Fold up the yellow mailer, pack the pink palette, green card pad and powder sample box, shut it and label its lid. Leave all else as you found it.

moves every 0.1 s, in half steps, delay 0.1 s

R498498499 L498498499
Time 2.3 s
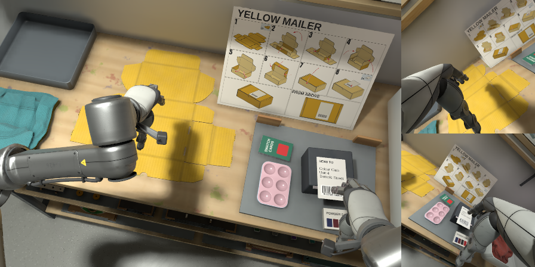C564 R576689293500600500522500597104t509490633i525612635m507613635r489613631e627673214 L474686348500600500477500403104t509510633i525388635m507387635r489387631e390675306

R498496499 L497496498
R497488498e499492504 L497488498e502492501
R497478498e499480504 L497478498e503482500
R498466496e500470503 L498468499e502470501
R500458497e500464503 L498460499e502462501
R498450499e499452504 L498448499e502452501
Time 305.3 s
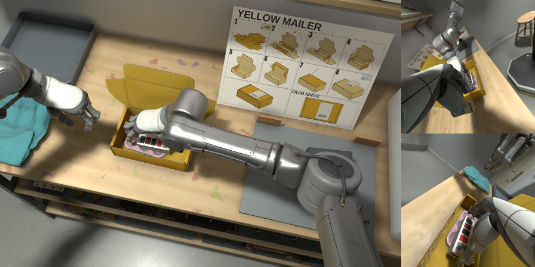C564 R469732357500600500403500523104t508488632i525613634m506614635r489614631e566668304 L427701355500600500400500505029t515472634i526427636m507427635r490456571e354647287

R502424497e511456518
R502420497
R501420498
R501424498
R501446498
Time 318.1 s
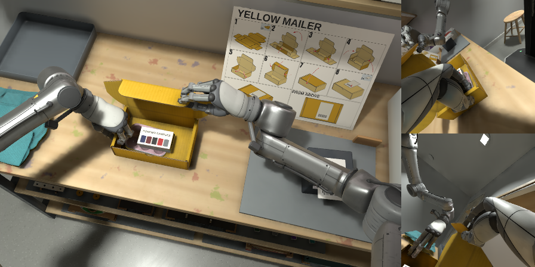C564 R495693367409538518464408516019t516534634i524570635m506566634r489545563e597673288 L444729358501600500403500523004t517458633i525438635m507438635r489453560e370668297

R505488504453504522500t499491500i501511500m501510501r500499506 Lt499477490
R505488504452504524500t499495500i500503501r500499505 Lt499477490
R517488500462502521500i500497501m500502500 Lt499477490
R541484498475502514500i500495500 Lt499477490
R564478495488502506500i500497500 Lt499477490
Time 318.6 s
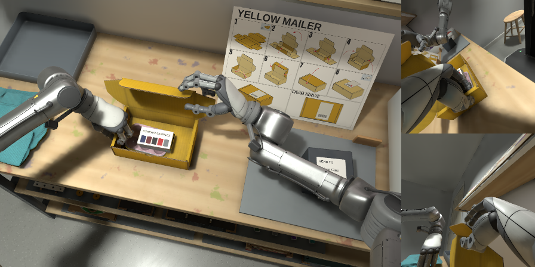C564 R497690368404525508482416552040t514524634i525580635m507578635r489544571e600675285 L444729358501600500403501523004t517458633i525438635m507438635r489453560e370668297

R579478492 Lt499477490
R569482492499500502500 Lt499477490
R536490495 Lt499477490
R508496496 Lt499477490
Lt499477490
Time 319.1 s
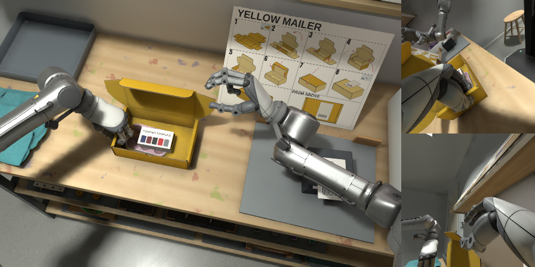C564 R511686367403524507484418555039t514523634i525578635m507578635r489544571e608672281 L445729358500600500403500523004t517458633i525438635m507438635r489453560e370668297

R500498497 Lt499477490
R505498496509496492500t499496500i500504500m500504500 Lt499488495i499505498m500506497
R514498495524486475500 Lt500499500i500501500m500501500
R522498494533480462500 L502496497t500501500i500499500m500499500
R524500495534476458500
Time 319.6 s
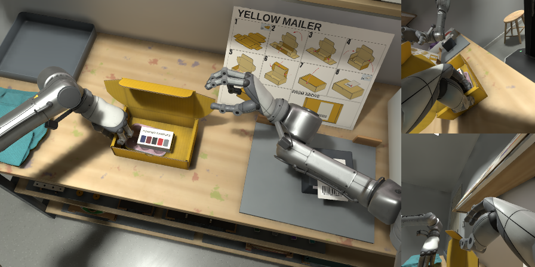C564 R512686366406534505472415545046t514520634i525582635m507582635r489544571e610664285 L444729358500600500403500523006t517460633i525437635m507437635r489453560e370668297

R523500492535476456500 Lt500500499i500499500m500499500
R522500491535476456500 L500494497i500499500m500499500
R519500492535476456500 L500476497t499504500i500495500m500495500r500500501
R518502493535476456500 L500444497t498511500i500491500m500491500r500502505
R514502495535476456500 L492422504504508501500t498513501i500488500m500489500r500501505
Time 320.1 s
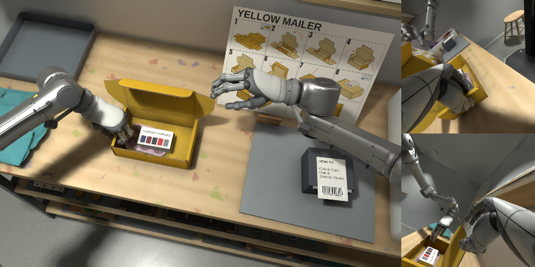C564 R518689365424565503435425510047t513520634i525582635m507582635r489544571e611645293 L444726358500600500403500522014t516463633i525433635m507433635r489453561e369666297

R507504498535476456500e480428533 L475420514512522497500t498513501i500488501m500489501r500501506
R501506498535476456500 L458426523519534494500t498510500i500490500m500490500r500501505
R496508502535476456500 L446430529525542494500t499507500i500495500r500502504
R492510504535476456500 L445434536528546493500r500502503
R486510505534478458500 L451438538530548493500r500501502
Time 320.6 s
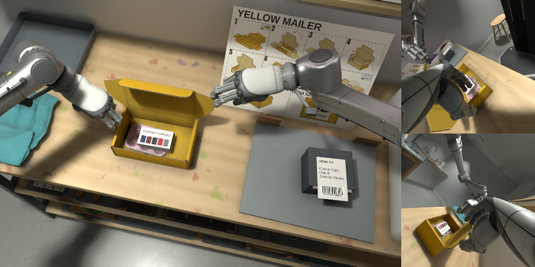C564 R520692366452587516414457473047t513520634i525582635m507582635r489544571e606628300 L435707364506599516412498547046t514480634i525418635m507418635r489456570e364655299

R485512506536478459500 L470450547529548494500
R484512505536478459500 L496470555526546495500
R484514505535476456500 L519486564526544495500
R484516508535478456500 L533496570526542495500
R486510505528482466500 L529498554521532496500
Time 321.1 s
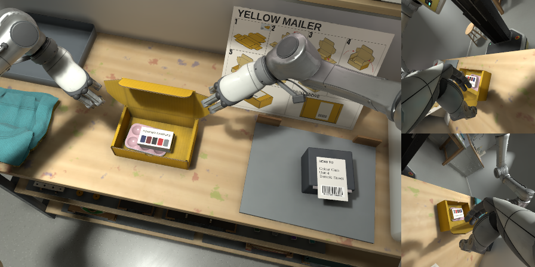C564 R517697370481591538414504449047t513520634i525582635m507582635r489544571e595613306 L433698380523591534437487577047t513481634i525418635m507417635r489457571e372654308

R493502500 L518498526511516498500
R501498496504498495500
hold
hold
hold
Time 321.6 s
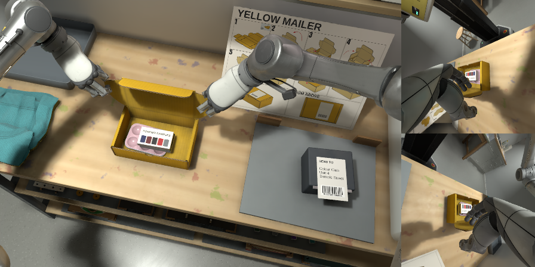C564 R516698370489588546419519445047t513520634i525582635m507582635r489544571e592609307 L436698386528588537446483582047t513481634i525418635m507417635r489457571e375655311

hold
R500500497 L500500500
L501500498
hold
hold
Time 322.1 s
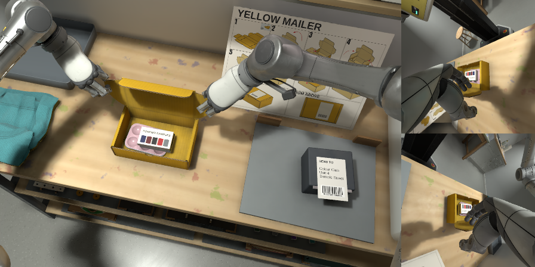C564 R516698370489588546419518445047t513520634i525582635m507582635r489544571e591610307 L436698386528588537446483582047t513481634i525418635m507417635r489457571e376655311

hold
R491508498 L511508496502500501500
R482520501 L519520494
R476526502 L523526492
R476526499 L523524492
R477526498 L523524492
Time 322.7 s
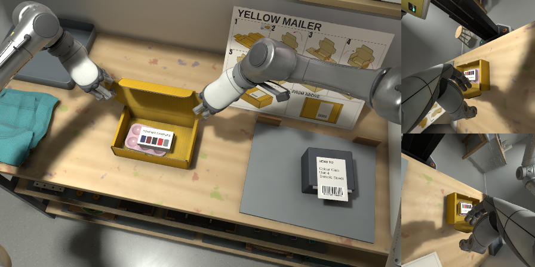C564 R512701371489588545419518445047t513520634i525582635m507582635r489544571e589613308 L439702385528588538446482582047t513481634i525418635m507417635r489457571e377657311

R478522499500502500500 L524522491500502500500
R487512498 L516512492
L505502496
R502498497
hold
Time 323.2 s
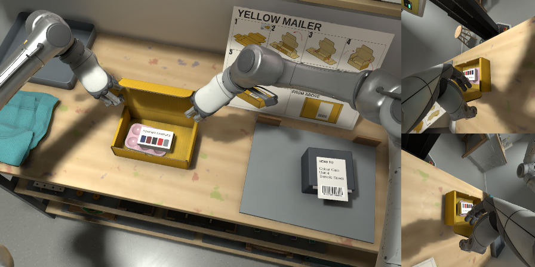C564 R508706371490589545418518446047t513520634i525582635m507582635r489544571e585616310 L443707384528588537447482583047t513481634i525418635m507417635r489457571e379660311

hold
hold
L502496497
hold
R502496497
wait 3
R501498496502502501500t501504500i500497500m500497500 L501496498501498498500t501497500i500503500m500503500
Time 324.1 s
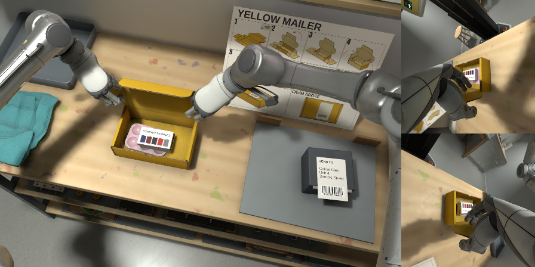C564 R508706371489588545418518446047t513520634i525582635m507582635r489544571e585616310 L443706384528588537447482583047t513481634i525418635m507417635r489457571e379660311

R501498496500504503500t501506500i500495500m500495500 L501496498500496497500t501495500i500504500m500505500
R502498494499504504500 L502498497497494498500i500504500
R501498496498506506500t501504500i500496500m500495500 L502498497495494496500t501496500i500504500m500504500
R501498496497508508500t501503500i500496500m500495500 L502498497494492495500t500497500i500504500m500504500
R501498496495508506500t501503500i500496500m500495500 L501498498494492495500t500497500i500504500m500504500
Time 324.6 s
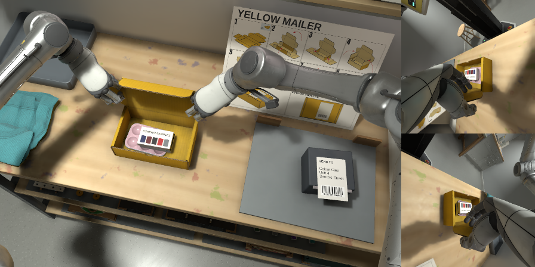C564 R508706371488589545415514450033t515526634i525576635m507575635r489544571e587617309 L443706384529589536442486580035t514475634i525424635m507424635r489457571e378661311

R501498496496506505500t501503500i500496500m500495500 L501498496495494496500t500497500i500504500m500504500
R502498494499504504500t501504500i500496500m500495500 L501498496497496498500t501497500i500504500m500504500
R500498493502504504500i500496500m500495500 L499496494500496497500t501497500i500504500m500504500
R500498493502504504500t501504500i500496500m500495500 L500496493500496497500t501497500i500504500m500504500
R499498492500504503500t500499500i500495500m501500500 L500496490500496497500t501497500i500504500m500504500
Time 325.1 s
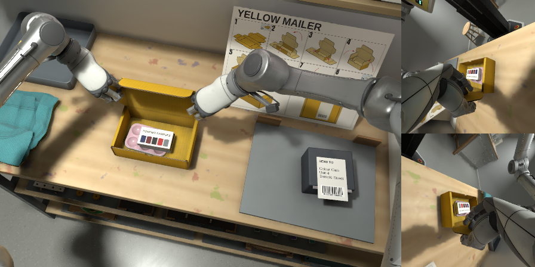C564 R508706370487589545412510453022t515530634i525569635m507568636r489544571e589618308 L443706384530589535438490578024t515471634i525430635m507431635r489457571e378661310

R498498489500504503500i500495500m500501500 L503498490500496497500t500501500i500504500m500505500e495498496
R497498488502506504500i500495500 L504498485500494497500i500504500m500505500
R494496485501508506500i500495500 L505496484501492496500i500504500m500499500
R490496483501508506500i500495500 L507496480500492493500i500504500m500498500
R489498482501510508500i500495500 L507496478499490492500i500504500
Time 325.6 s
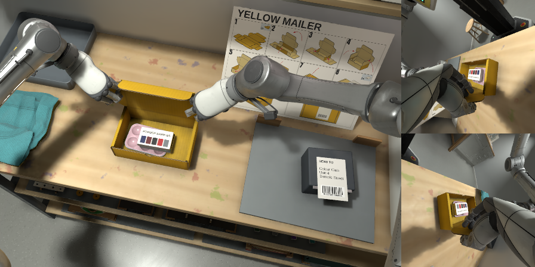C564 R506706368486588546409507458021t515528634i525561635m507568636r489544571e592619307 L443706381531588537433493574023t515474634i525437635m507433635r489457571e374662306

R489498484503514510500i500495500 L507498480497486490500i500504500
R490498487503518512500t500502500i500498500m500499500 L509498482497482488500i500505500
R487496488504522515500t501510498i499497498m500496498r500500499 L510498483496478485500i500505500
R487498488504524515500t502518496i498495497m500492497r500500497 L510498483498476483500
R487498490504526518500t502521493i498493496m500491496r500500497 L512498484496474482500t501490498i499502498m499504498r500500499
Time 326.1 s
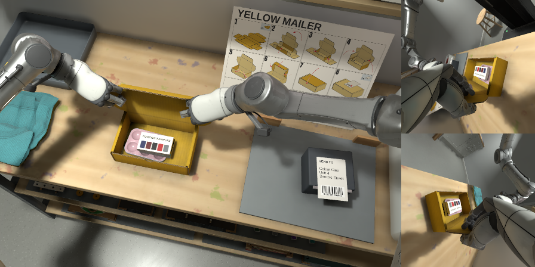C564 R503706365485585550403497475007t516536633i524554634m507564634r489544569e597623305 L445706377534585540421503561021t514475634i525444635m507432636r489457571e369665298

R484500491504530521500t501515495i499495498r500500497 L514500485496470479500t502481496i499505497m499508497r500500497
R482498494506532522500t501514495i499494498m499495498r500500497 L518502486497468478500t502476494i498506497m499510496
R481498496506530522500t500513496r500500497 L521500488497468478500t501482495r500500497
R480500497504530521500t500514496i499493498r500501497 L522498491497470480500t500487496i499504499m500507498r500500497
R480500500506526519500t501515495i499493498m500497500r500501497 L522498491497474480500t499487496i499505498r500500497
